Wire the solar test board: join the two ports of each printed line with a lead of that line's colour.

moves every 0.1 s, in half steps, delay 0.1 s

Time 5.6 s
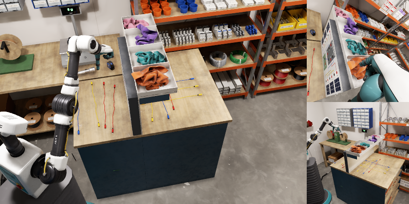C547 R425751561501600502551497586072t515488623i516605624m506544574r490540566l479539560e384757488

B483552461
B484550463
B485548464
B485546466
B486543468
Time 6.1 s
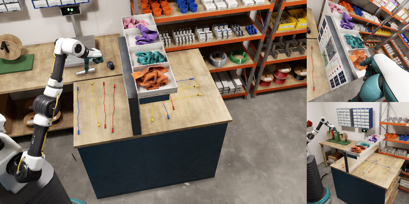C547 R411751553502600502564497577072t515488623i516605624m506544574r490540566l479539560e362757487

B487540470
B488537471
B488534474
B489531477
B491528480
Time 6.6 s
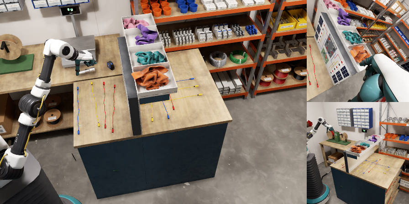C547 R402751548502600502572498570072t515488623i516605624m506544574r490540566l479539560e344757488

B492524482
B493521484
B494517487
B495514489
B497510492
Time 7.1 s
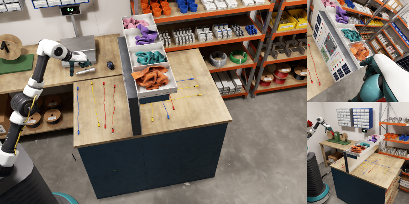C547 R395751547502600502576497565072t515488623i516605624m506544574r490540566l479539560e334757490

B498506495
hold
B501504500
B505510500
B508517499
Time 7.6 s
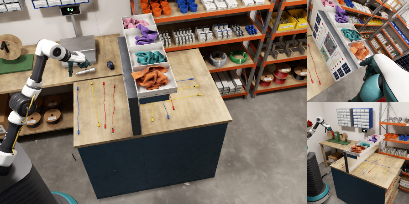C547 R395751546502600502576497565072t515488623i516605624m506544574r490540566l479539560e332757491

B512524499
B515531499
B518538498
B521544498
B523548498
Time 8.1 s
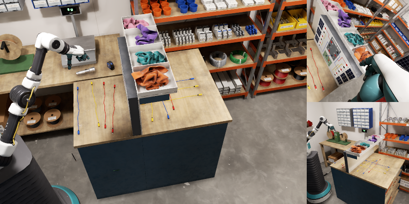C547 R390751563502600502577497564072t515488623i516605624m506544574r490540566l479539560e327757505

B526553498
B528557497
B529560497
B530563497
B532566497
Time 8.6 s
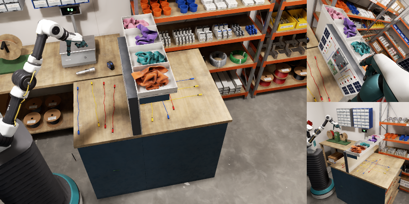C547 R383752593502600502577498563072t515488623i516605624m506544574r490540566l479539560e320757535

B532567497
B532566497
B532566497
B531565497
B530563497
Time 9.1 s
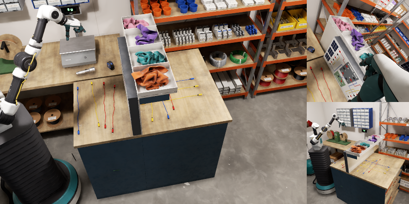C547 R375751630502600501578498563072t515488623i516605624m506544574r490540566l479539560e312757572

B529561497
B527557497
B526553498
B524548498
B521542498
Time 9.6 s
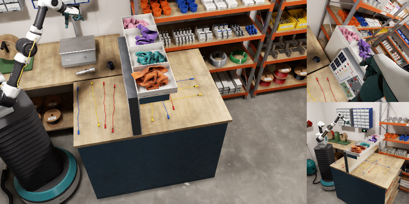C547 R368751662502600501579497562072t515488623i516605624m506544574r490540566l479539560e304757605

B517537498
B514531499
B511524499
B508516499
B505509499
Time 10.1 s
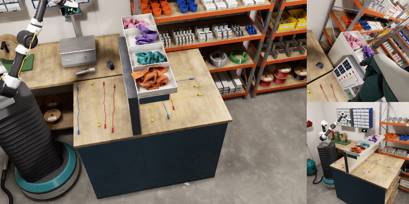C547 R364751680502600501579498561072t515488623i516605624m506544574r490540566l479539560e299756624

hold
hold
hold
hold
hold
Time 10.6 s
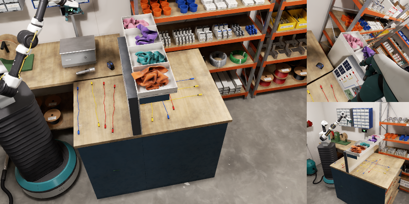C547 R365751679502600502579497561072t515488623i516605624m506544574r490540566l479539560e299757627

hold
hold
hold
hold
hold
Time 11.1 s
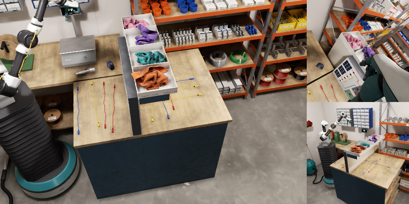C547 R364751680502600501579498561072t515488623i516605624m506544574r490540566l479539560e299757627

R510514492492500496500t500503501i500497501e515520512
R526532484482502492500t500512501i500489501e526540520
R550560473468506488500i500489501e536558529
R563578462458512485500t500511500i500487496e539572532
R566590453455518487500t500509496i499487489
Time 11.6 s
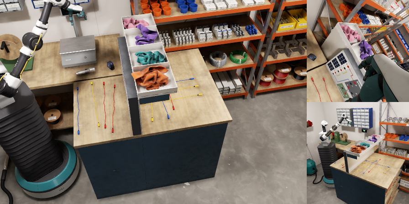C547 R371758676507599489580501560057t515498625i516595625m506544574r490540566l479539560e304764630

R561596446453522487500t500511490i500486483
R553594440455526489500t501512483i501489486
R548598438457530488500t501509486i502490493
R541602436459534487500t501511491i502490498
R534604436459534487500t500511497i501488500
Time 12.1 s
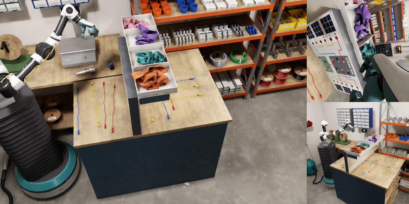C547 R389786659510584447593512536028t517516608i517574608m506544574r490540566l479539560e314788638

R530606436463534486500t501512499i500495500
R525606435467534484500t501509500i501495501
R521606435469532484500i500498500
R518608434470530483500t500497500i501496499
R516608433475526484500t500504497i502488495m500500498r500501498l500500498
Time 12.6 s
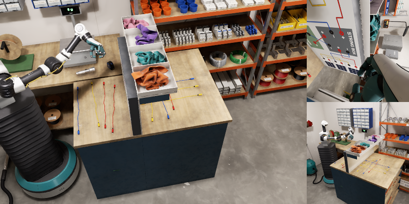C547 R396814641500563422600505504009t518530607i518564608m506544574r490540566l479539560e319818637

R515608431479520482500t500501500i500499500m501500500r500501500l500500499
R515606431482514485500t501509497i501494497m500500499r500500498l500500499
R515606429484512487500t500499501i499506502m500500501r500500501l500500501
R514602427489508487500
R512602423492504490500r500500501
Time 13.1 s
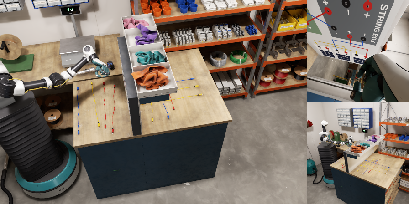C547 R401842622495550413599490488004t518533605i519560606m506543573r490540565l479539559e320846627

R514598422495500491500t500499501i499502501
R514598422
R514596421501496497500
R515594418504494499500
R515594418508490499500
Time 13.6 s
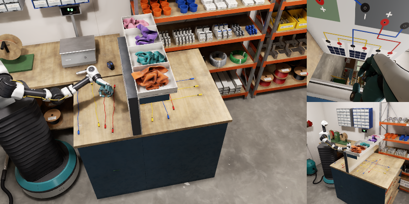C547 R406869601498548412598485490008t518531607i518563608m506544574r490540566l479539560e317865610

R515592418511490500500
R513594419514488503500
R514594421517486506500
R513600425522484507500
R512596434524484508500
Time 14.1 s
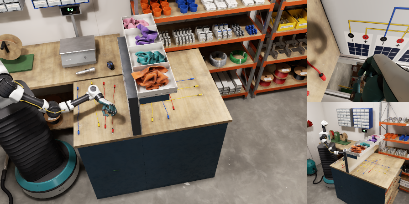C547 R411895580505558419599489498008t518531607i518563608m506544574r490540566l479539560e313877589

R504582454520488508500
R499558475514492503500
R497530492
hold
hold
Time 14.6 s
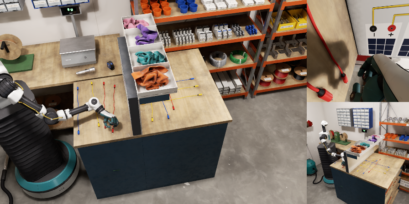C547 R413913571509568427600493505008t518531607i518563608m506544574r490540566l479539560e310880577

hold
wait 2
R496494499
R496492501
R496492501
hold
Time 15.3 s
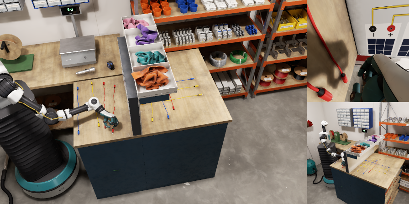C547 R413912571509568427600493505008t518531607i518563608m506544574r490540566l479539560e309880577

hold
R496496499500496500500
R496496499500492500500
R496496499500490500500
R496496501500490500500
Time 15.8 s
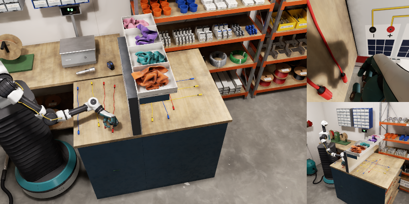C547 R412912572511568428599493509008t518531607i518563608m506544574r490540566l479539560e309881576

hold
hold
hold
R500504500500502500500
R502514499500504500500
R504522501500508500500
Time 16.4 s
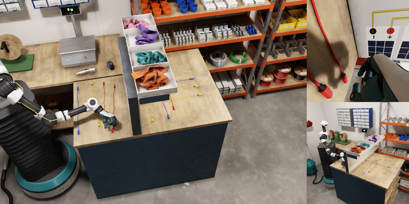C547 R412913572513568428599493512008t518531607i518563608m506544574r490540566l479539560e308881574

R503526501499510498500
R501528502499508498500
R498528501498504501500
R498520501500502500500
R497512499
